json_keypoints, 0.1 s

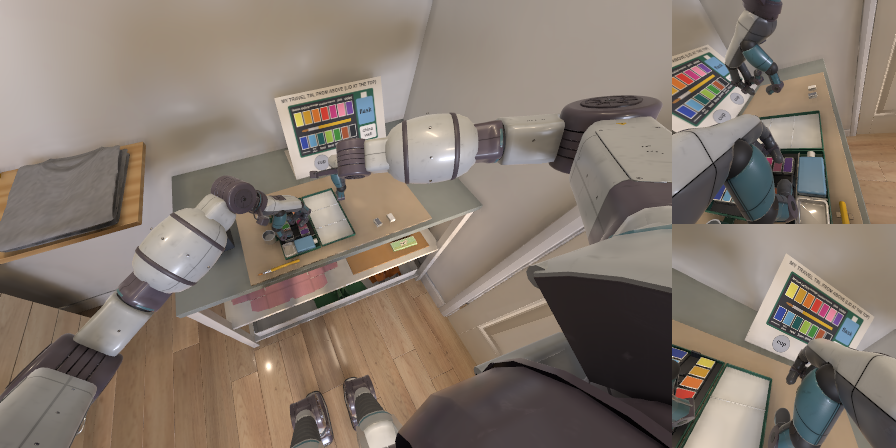R 633 -200 112, 0 -1 -100, 98 -18 0, 26, tips 24 26 133, 25 90 135, 9 55 92. L 547 -26 53, -21 -6 -98, -51 86 6, 16, tips 24 -33 133, 25 -84 135, 9 -54 92. Camera 99 -21 733, 53 -17 -83, -31 -95 0
{"right": {"points": [633.1, -199.5, 231.5, 610.2, -196.3, 111.6, 655.4, -204.4, 111.5], "thumb": [24.0, 26.0, 133.1], "index": [24.7, 90.0, 135.1], "middle": [8.9, 54.5, 92.4]}, "left": {"points": [572.2, -18.8, 170.6, 537.8, -10.2, 54.5, 556.3, -41.2, 52.4], "thumb": [24.5, -32.5, 133.4], "index": [25.5, -83.9, 135.0], "middle": [8.5, -54.2, 92.4]}}

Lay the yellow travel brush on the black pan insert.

{"right": {"points": [633.0, -199.7, 231.5, 610.0, -196.5, 111.5, 655.3, -204.6, 111.5], "thumb": [24.7, 26.1, 133.1], "index": [24.3, 90.0, 135.1], "middle": [8.9, 54.5, 92.5]}, "left": {"points": [543.5, 1.9, 172.5, 509.1, 5.7, 56.1, 536.4, -18.1, 53.0], "thumb": [24.7, -32.3, 133.4], "index": [25.2, -83.9, 134.9], "middle": [8.6, -54.3, 92.3]}}
